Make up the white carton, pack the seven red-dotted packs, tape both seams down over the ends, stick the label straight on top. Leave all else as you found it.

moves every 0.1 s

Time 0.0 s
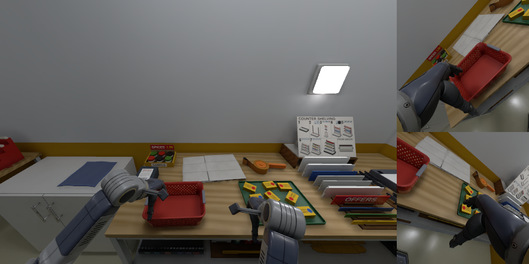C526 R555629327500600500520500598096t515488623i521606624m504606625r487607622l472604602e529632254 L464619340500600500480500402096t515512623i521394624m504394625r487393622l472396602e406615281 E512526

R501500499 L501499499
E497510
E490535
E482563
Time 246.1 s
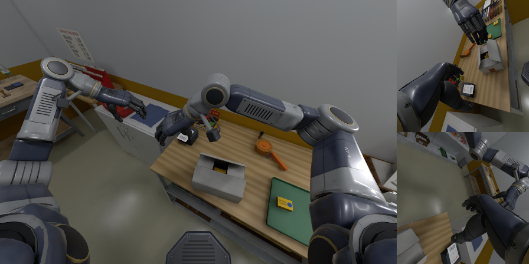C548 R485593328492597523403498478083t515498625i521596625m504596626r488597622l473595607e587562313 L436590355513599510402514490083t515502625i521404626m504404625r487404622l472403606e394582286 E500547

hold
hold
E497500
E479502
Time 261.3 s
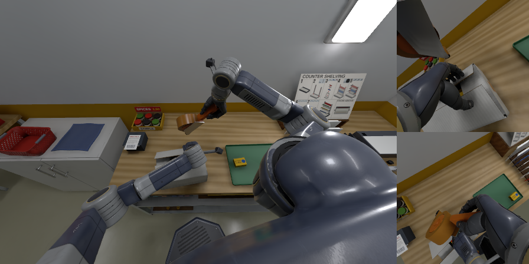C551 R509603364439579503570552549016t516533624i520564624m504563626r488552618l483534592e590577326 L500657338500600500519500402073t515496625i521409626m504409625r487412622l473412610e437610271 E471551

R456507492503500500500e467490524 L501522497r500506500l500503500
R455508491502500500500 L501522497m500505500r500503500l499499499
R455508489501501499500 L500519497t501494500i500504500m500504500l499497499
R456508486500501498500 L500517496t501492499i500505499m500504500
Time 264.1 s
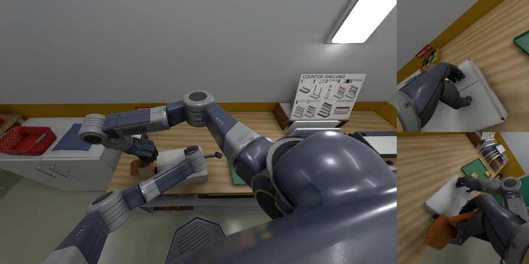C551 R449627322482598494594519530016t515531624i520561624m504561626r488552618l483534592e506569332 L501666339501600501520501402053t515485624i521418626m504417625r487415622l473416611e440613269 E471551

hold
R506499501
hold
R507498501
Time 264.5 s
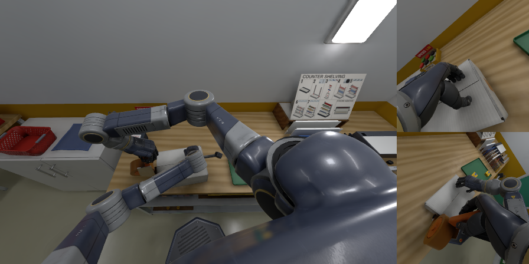C551 R449627322482598493593519530016t515531624i520561624m505561626r488552618l483534592e506569333 L501665339501600501520501402053t515485624i521418626m504417625r487415622l473416611e440613269 E471551

R508498501501500496500
hold
hold
hold
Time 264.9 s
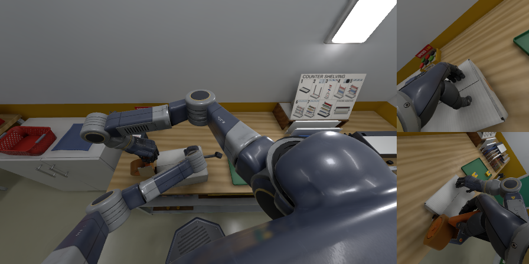C551 R450627322481598493593520530016t515530624i520561624m505561626r488552618l483534592e507569333 L501665339501600501520501402053t514485624i521418626m504417625r487415622l473416611e440613269 E471551

R507496507498501497500e499492501
R508493513495501498500e505484505
R513492513496500500500e511483508
R518491510497500502500e519482511
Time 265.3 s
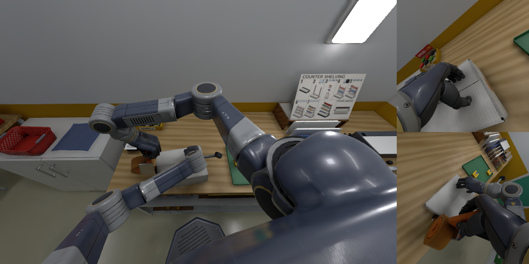C551 R452625326477596487592526528016t515530624i520561624m505561626r488552618l483534592e512564336 L501666339501600501520501402053t514485624i521418626m504417625r487415622l473416611e440613269 E471551

R521491507498500503500e522481511 Le500500500
R522491506499499503500e523481509 Le500498500
R522490506499499503500e524481508
R522491506498500503500e523480506
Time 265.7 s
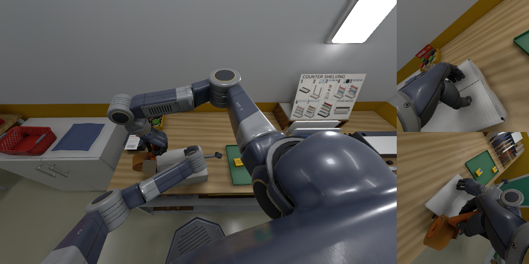C551 R459621328466592483588538528016t515530624i520561624m505561626r488552618l483534592e525557341 L501666339501600501520501402053t514485624i521418626m504417625r487415622l473416611e440612269 E471551

R521492507498500503500e524485505
R521493506499499502500
R520494506499499502500
R519495505499499501500
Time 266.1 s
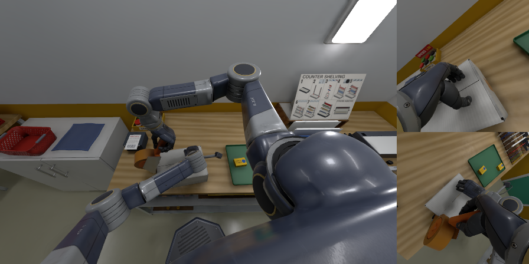C551 R465618330456587480583548527016t515530624i520561624m505561626r488552618l483534592e538554344 L501666339501600501520501402053t514485624i521418626m504417625r487415622l473416611e440612270 E471551

R519497505499500500500
R519499505499500500500
R519500504499500499500
R519501504500500499500
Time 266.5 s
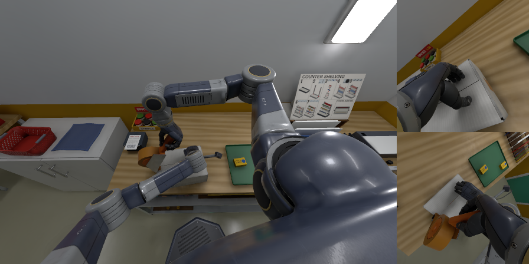C551 R471617332451584478580554526016t514530624i520561624m505561626r488552618l483534592e548555344 L501666339500600501520501402053t514485624i521418626m504417625r487415622l473416611e439612270 E471551

R521502505500499498500
R524503505500499498500e519498498
R525504504500500498500e519497497 Le501502498
R523504503500500498500
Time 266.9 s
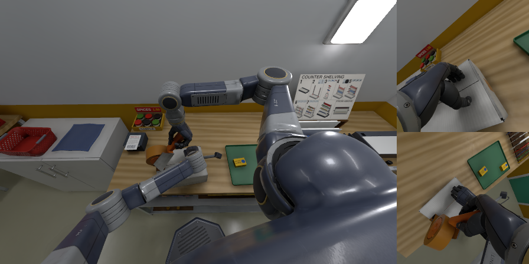C551 R479618334448582477578557526016t514530624i520560624m505561626r488552618l483534592e559555343 L500666339500600501520501402053t514485624i520418626m504417625r487415622l473416611e439612270 E471551

R518504503500500498500
R513503502500500498500
R507503500
hold
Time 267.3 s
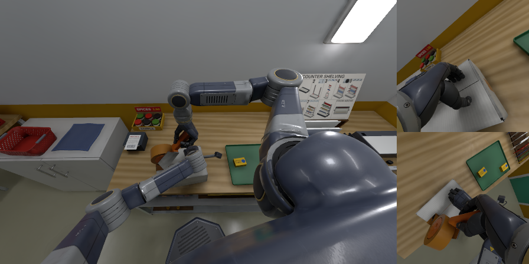C551 R484618335447581476578558525016t514530624i520561624m505561626r488552618l483534592e566556341 L501666339500600501520501402053t514485624i521418626m504417625r487415622l473416611e439612270 E471551

R501502499
hold
L499506494m500499500
R505503500501501498500 L497499481503502501500t501506501i500497500m500498500r500499500l499496499
R508504500501502499500 L494493465508505502500t501509501i500496500m500497500r500497500l499495499
R507503498 L491495456513505503500t500509500i500496500m500496500r500496500l499493498e476521463
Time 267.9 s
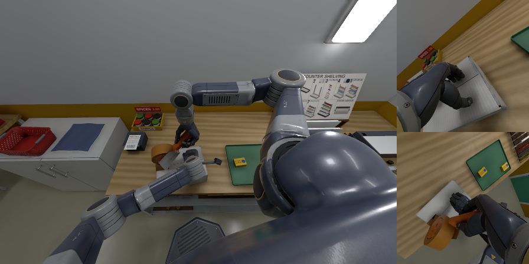C551 R486618335445580477577559524016t514530624i520561624m504561626r488552618l483534592e568557340 L499664331499600506516506402061t515490625i521415626m504415625r487414622l473414610e434616263 E471551

R504502497 L488501453516504503500i500497500e476521455
R503502498 L487505456516504502500m500498500e477517454
R503503499 L487506463514504501500e477509462
R504503500500500497500 L485509474509502501500e478500476
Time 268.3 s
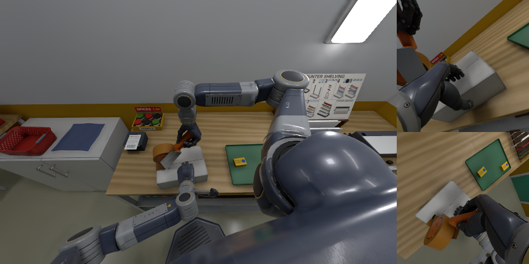C551 R487618336445580477577559524016t514530624i520561624m505561626r488552618l483534592e570557340 L494666315497595530510530405068t515495624i521412626m504412625r487411622l472409609e424623245 E471551

R506503500500500498500 L483511483505501501500e479494488
R509505501500500499500 L482512490
R513506502500500500500 L484511494
R518507503499500501500 L488508496
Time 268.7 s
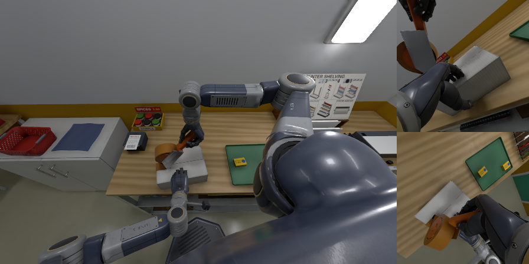C551 R490619337442578477575562523016t514530624i520561624m505561626r488552618l483534592e575559338 L487670310497594535508535407070t515495624i521411626m505409625r487411622l472409609e416621241 E471551

R523509505498499503500e524506487 L491508498
R527511507498499504500 Lm499505501
R529512508498500504500 Lm498506501
R530513508498500505500 Li500503500m498507501
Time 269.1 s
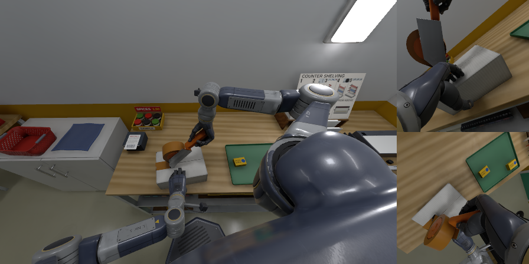C551 R501622340435571473568570521016t514530624i520561624m505561626r488552618l483534592e590563329 L485670310497593536508536407072t515495624i521409625m505407624r487411622l472409609e414620241 E471551

R530514507498500505500 Lm498508501
R529514506498500505500e523510474 Li499503500m498509501
R529515506498500505500 Li499503500
R529516506498500505500 L496507499i499503500m499510501
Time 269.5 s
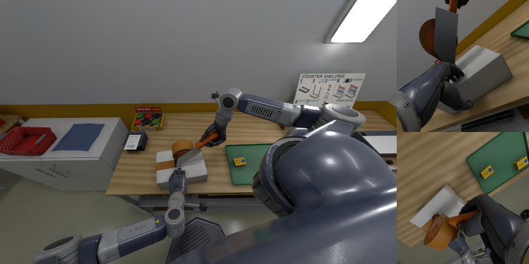C551 R513628343426560471558580517016t514530624i520561624m505561626r488552618l483534592e603571315 L485670310497593536508537407071t515495624i521411625m504408625r487411622l472409609e414620241 E471551

R529516505498500505500 Li499503500
R529515505499500505500 Lm499511501
R529515506499500504500
R529516506498500504500e507507482 Lm499512501
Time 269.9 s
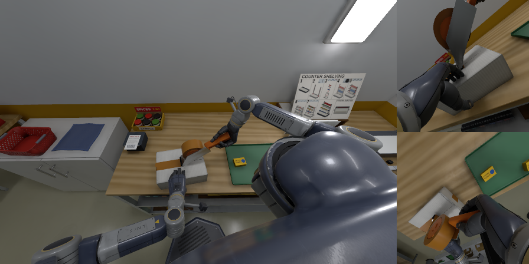C551 R525633346418548468547587514016t514530624i520561624m505561626r488552618l483534592e609579302 L484670310497593537508537407070t515495624i521412625m504409625r487411622l472409609e414620241 E471551

R529516506499500505500
R528516505499500505500 Lm499512501
R528517504499500505500 Lm500513501
R528517504500500505500
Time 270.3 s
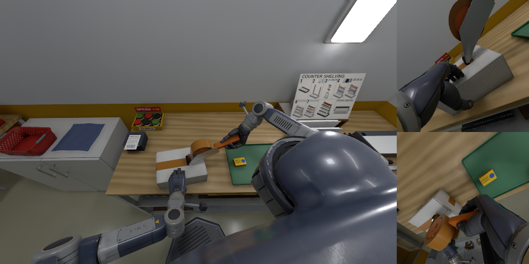C551 R538640349413536467534593510016t514530624i520561624m505561626r488552618l483534592e610585294 L484670310497593537508537407069t515495624i520413625m504409626r487411622l472409609e414620241 E471551

R527517504500500505500
R526517504499500505500 Li500500501m500513500
R526518505500500504500e498506498 Lm499514500
R526517504500500504500e497505501 Li501499500
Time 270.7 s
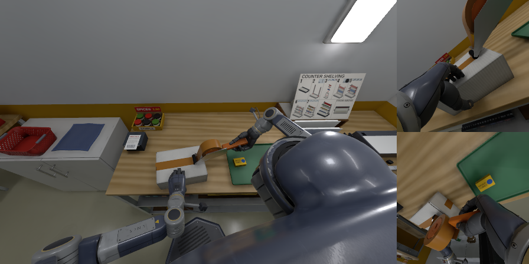C551 R550647351409523466521597508016t514530624i520560624m505561626r488552618l483534592e609590291 L484670310497593537508537408069t515495624i520413626m504409626r487411622l472409609e414620241 E471551

R524517504499500505500e495507503 Li501499500m499514499
R522517504499501504500e495507506
R519517503500501504500e494506507 Lm500515499
R516515502501500504500e493506508 Li500499500
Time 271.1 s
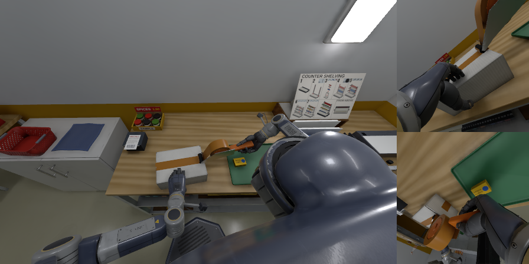C551 R560654352406510467508600505016t514530624i520561624m505561626r488552618l483534592e606595293 L484670310497593537508537407069t515495624i521412626m504410625r487411622l472409609e414620241 E471551

R514513501501500504500
R512508499501500503500
R509502499503500501500
R506498499503500500500 Li500500499m500515499
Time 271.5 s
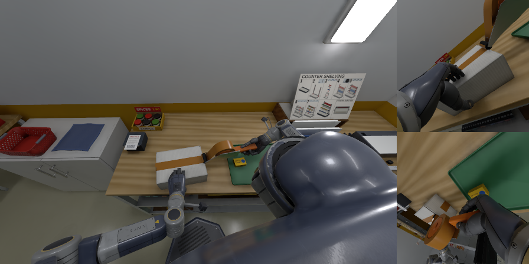C551 R565657352406502467500600507016t514531624i520562624m504562626r488552618l483534592e603597295 L484670310496593537508537407069t515495624i521411626m504410625r487411622l472409609e414620241 E471551

R504497499
R502496499l500498495
R500496499
Rl500498495
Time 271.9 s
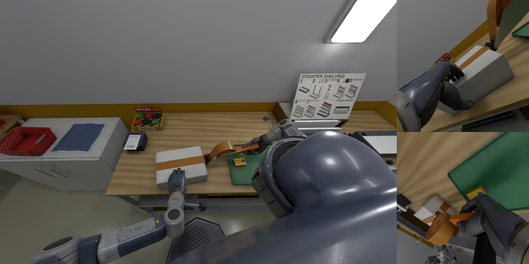C551 R567657352406504467501600508016t515533624i520563624m504563626r488552618l483533588e604597295 L484670310496593537508537407069t515495624i521411625m504411625r487411622l472409609e414620241 E471551

R500498499l500499495 Lm499515499
Rl500499495
Ri500480492r500499500l500500495
R498498498500500502500
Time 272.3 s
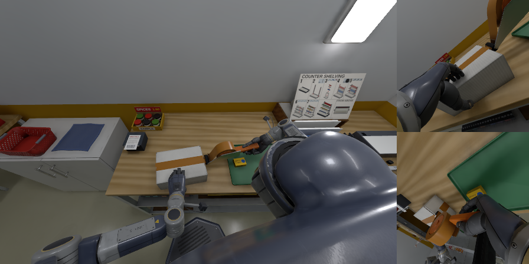C551 R567657352406504467501600508016t515533624i520563624m504563626r488552618l483531582e604596295 L484670310496593537508537407069t515495624i521411625m504411625r487411622l472409609e414620241 E471551

hold
R497498499l500500495 Lm499516499
R494499499l501500494
R493499499l501500494 L498507497
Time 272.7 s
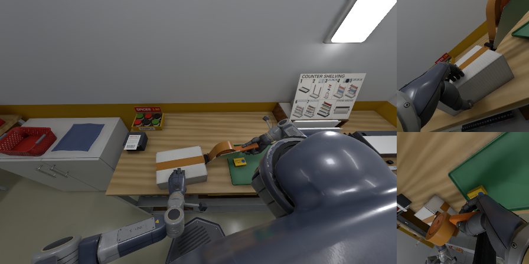C551 R566657352406504467501600508016t515533624i521563624m504563626r488552618l482532576e603597295 L484670310497593537508537407069t515495624i521411625m504411625r487411622l472409609e414620241 E471551

R494499498l501500494 Lm500516499
R494498498499500502500l501501494 Lm500516499
Rl501501495 Lm500516500
hold
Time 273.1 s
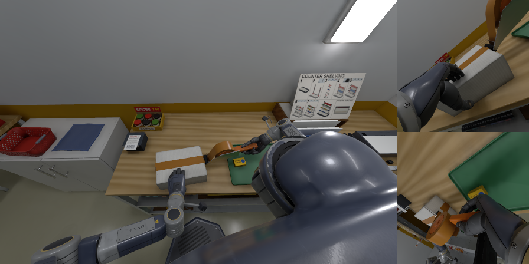C551 R565657352406504467502600508016t515533624i521564624m504563626r488552618l482533570e603597295 L484670310496593537508537407069t515495624i521411625m504411625r487411622l472409609e413620241 E471551

hold
R494505497
R494511497 Lm500516499
R494514497
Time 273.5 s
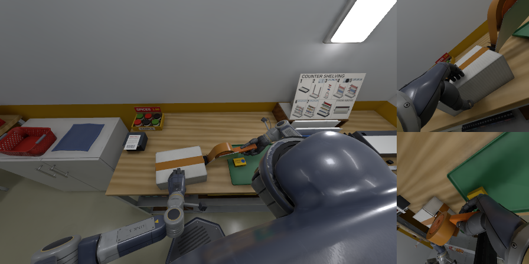C551 R565660352406504467502600508016t515533624i521564624m504563626r488552618l482533570e602598296 L484670310496593537508537407069t515495624i521411625m503411626r487411622l472409609e413619241 E471551

R493513497
R493512497
R494509497 Lm501515499
R496500497500500501500
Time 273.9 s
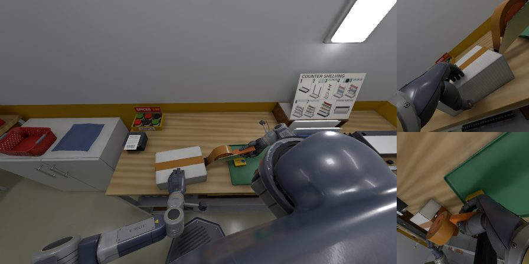C551 R565666352406505467502600508016t515533624i521564624m504563626r488552618l482533570e599600298 L484670310496593537508537407068t515495624i521411625m504412625r487411622l472409609e413619241 E471551

R499490498500501499500
R506480498500501496500e513487491
R512473498499501494500e517480490 Lm500514499
R516469499499501493500
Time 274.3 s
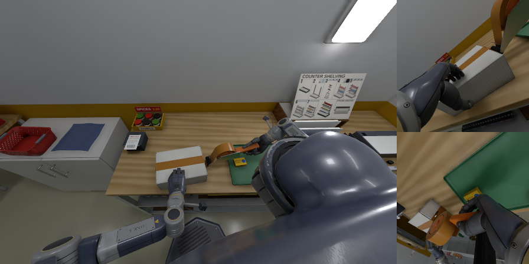C551 R569657352406514468512599508016t515533624i521564624m504563626r488552618l482533570e605595294 L484669310496593537508537407068t515495624i521411625m504412625r487411622l472409609e414619241 E471551

R517467500500501492500
R519462502501501491500 Lm500514499
R520458502501500491500
R518464501501500493500e510473497
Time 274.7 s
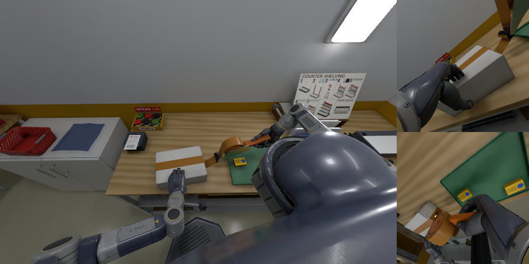C551 R578641354409529469527596509016t515533624i521563624m504563626r488552618l482533570e612584290 L484669310496593537508537407068t515495624i521411625m504412625r487411622l472409609e414620241 E471551

R512474501501500496500
R506486500 Lm500513499
R501495499500500500500
R500498499500500501500
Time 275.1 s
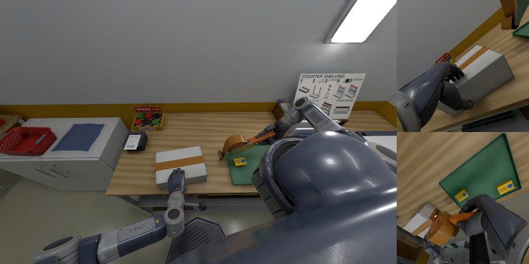C551 R581637354410533470531594510016t515533624i521564624m504563626r488552618l482533570e614578289 L484670310496593537508537407068t515495624i521411625m504412625r487411622l472409609e414620241 E471551

Lm500513500
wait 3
R499499499
hold
R499499499
hold
hold
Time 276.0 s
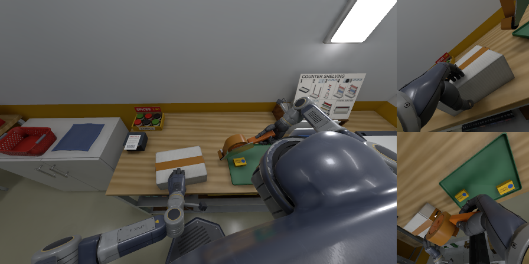C551 R581637354410532470531595510016t515533624i521564624m504563626r488552618l482533570e614579289 L484670310496593537508537407069t515495624i521411625m504411625r487411622l472409609e414620241 E471551

R489477497501500494500 L488492497493499499500t500503500i500497500m500509500r500497500l500497499
R480456495502500487500 L476477497490497498500t500505500i500495500m500507501r500495500l500496498
R476450493502500485500e508463494 L471467499491497497500m500497500
R477453493502501486500e505462498 L471465498491497498500m500489500
